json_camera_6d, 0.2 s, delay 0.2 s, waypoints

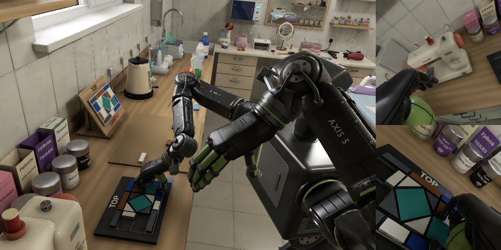R -130 233 1012, -8 88 47, -99 -12 5, 22, tips 17 21 107, 17 71 108, 6 45 63, -10 43 56, -22 42 51. L 68 95 545, -7 87 48, 98 -3 20, 96, tips 15 12 123, 21 -106 124, 4 -106 125, -13 -107 122, -28 -104 102. Base. Camera 725, 7 -87 -48
{"right": {"position": [-0.130, 0.233, 1.012], "rotation": [-0.102, 0.460, -0.882, -0.992, -0.117, 0.054], "gripper": 0.022, "thumb": [0.017, 0.021, 0.107], "index": [0.017, 0.071, 0.108], "middle": [0.006, 0.045, 0.063], "ring": [-0.010, 0.043, 0.056], "little": [-0.022, 0.042, 0.051]}, "left": {"position": [0.068, 0.095, 0.545], "rotation": [-0.195, -0.488, 0.851, 0.978, -0.035, 0.204], "gripper": 0.096, "thumb": [0.015, 0.012, 0.123], "index": [0.021, -0.106, 0.124], "middle": [0.004, -0.106, 0.125], "ring": [-0.013, -0.107, 0.122], "little": [-0.028, -0.104, 0.102]}, "base": [0.000, 0.000, 0.000]}

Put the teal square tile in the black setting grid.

{"right": {"position": [-0.130, 0.233, 1.012], "rotation": [-0.103, 0.460, -0.882, -0.992, -0.117, 0.054], "gripper": 0.027, "thumb": [0.017, 0.018, 0.107], "index": [0.017, 0.075, 0.108], "middle": [0.006, 0.044, 0.066], "ring": [-0.011, 0.042, 0.056], "little": [-0.022, 0.041, 0.053]}, "left": {"position": [0.069, 0.095, 0.544], "rotation": [-0.195, -0.487, 0.851, 0.978, -0.034, 0.205], "gripper": 0.096, "thumb": [0.015, 0.012, 0.123], "index": [0.021, -0.106, 0.124], "middle": [0.004, -0.106, 0.125], "ring": [-0.013, -0.107, 0.122], "little": [-0.028, -0.104, 0.102]}, "base": [0.000, 0.000, 0.000]}
